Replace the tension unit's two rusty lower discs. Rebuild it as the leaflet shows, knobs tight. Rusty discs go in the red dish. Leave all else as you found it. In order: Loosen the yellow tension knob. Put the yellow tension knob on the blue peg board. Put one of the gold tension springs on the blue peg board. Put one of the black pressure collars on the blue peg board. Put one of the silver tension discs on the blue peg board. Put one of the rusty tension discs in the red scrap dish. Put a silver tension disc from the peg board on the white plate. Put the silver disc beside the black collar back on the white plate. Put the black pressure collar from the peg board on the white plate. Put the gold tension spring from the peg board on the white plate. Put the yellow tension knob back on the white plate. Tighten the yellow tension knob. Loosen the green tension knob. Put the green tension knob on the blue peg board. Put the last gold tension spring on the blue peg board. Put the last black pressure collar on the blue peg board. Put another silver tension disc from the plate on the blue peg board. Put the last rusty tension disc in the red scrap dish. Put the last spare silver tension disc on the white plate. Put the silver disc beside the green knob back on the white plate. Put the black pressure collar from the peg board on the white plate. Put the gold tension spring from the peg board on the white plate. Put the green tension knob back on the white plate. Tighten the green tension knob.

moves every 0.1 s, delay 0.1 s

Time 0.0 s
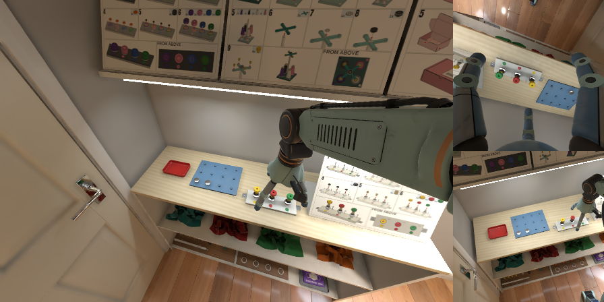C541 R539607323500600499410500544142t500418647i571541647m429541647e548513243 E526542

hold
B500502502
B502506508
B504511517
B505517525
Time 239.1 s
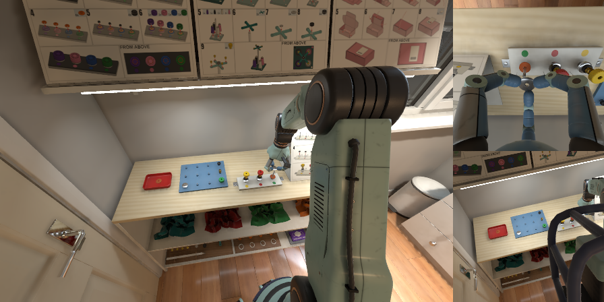C541 R555641380500600500408500540022t500478633i515509632m485509633e545525311 E475542

R454499496
R449500495
R449500495
R449500495500500501500
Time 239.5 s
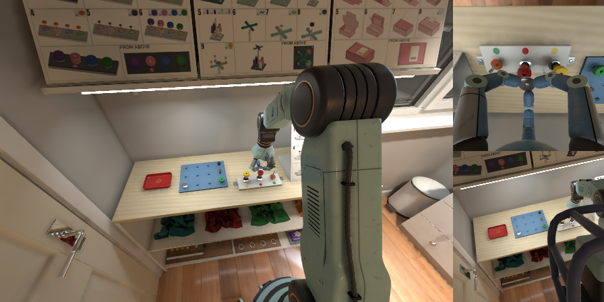C541 R536639379501600500408501539022t500478633i515509632m485509633e538524309 E475542

R448500496
R448500496
R449500495
R448500495
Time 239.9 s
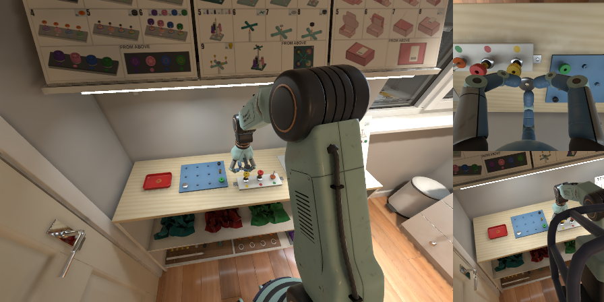C541 R514639377501600500408501539022t500478633i515509632m485509633e530525308 E475542

R448501495
R451504495
R454509496
R463518497500499501500
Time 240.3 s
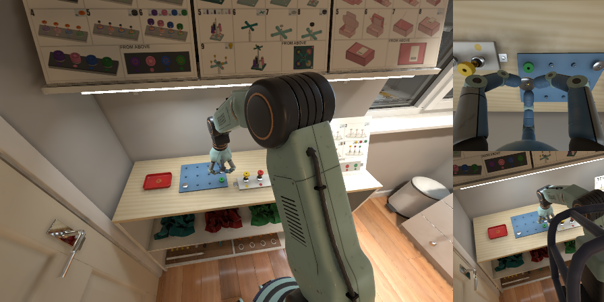C541 R489640375501600500408501539022t500478633i515509632m485509633e518529310 E475542

R474527498
R485530499
R493527499
R498519500
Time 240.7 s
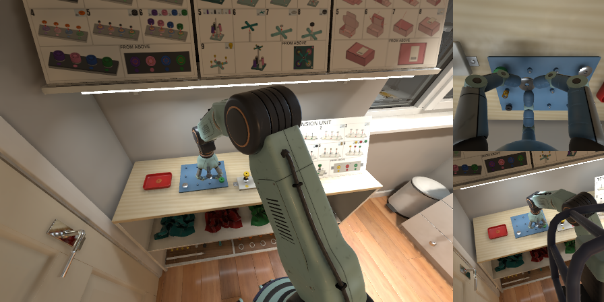C541 R480650374501600500408501538022t500478633i515509632m485509633e513535314 E475542

R500511500
R500505500t500504498i496498499
hold
hold
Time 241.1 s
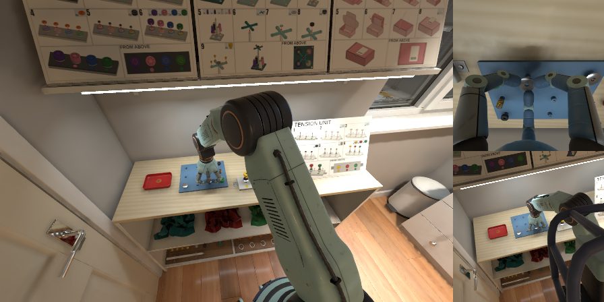C541 R479656374500600500408500538022t500478633i515509632m485509633e512537316 E475542

hold
R500503501
R500507501
R500508501
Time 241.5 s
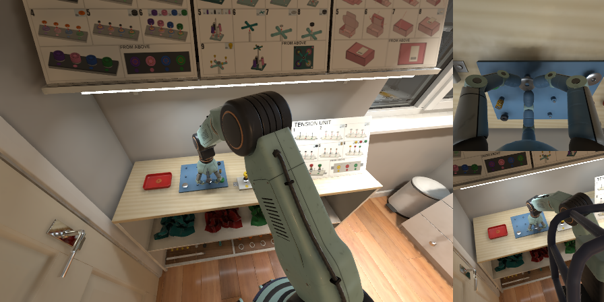C541 R479656374500600500408500538021t500479633i515509633m485509633e511538316 E475542

R500507501
R500505500
R500504500
hold
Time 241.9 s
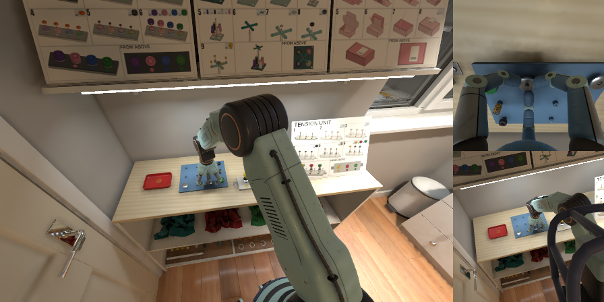C541 R479659375500600500408500538021t500479633i515509633m485509633e511539317 E475542

R500501500
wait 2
Rt500502499i498499499m503498499
Rt500499500i500499500m501500500
Rt500498500i502501500m498501500
